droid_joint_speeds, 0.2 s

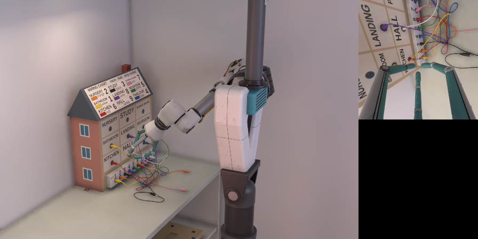R joints 75 68 -113 132 14 -62 -48, 559 -260 170, 66 -2 -75, -56 65 -51, 20, tips 0 -16 199, 14 8 200, -14 8 200. Torso joints 523. Base. Camera -472 1439 1011, 41 -85 -33, -90 -43 -1

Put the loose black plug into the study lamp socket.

[0.02, -0.05, 0.32, -0.03, 1.03, -0.11, 1.02, 0.89, 0.000, 0.000, 0.000, 0.000, 0.000, 0.000, 0.000, 0.000, 0.000, -0.002, 0.000, 0.000, 0.00]
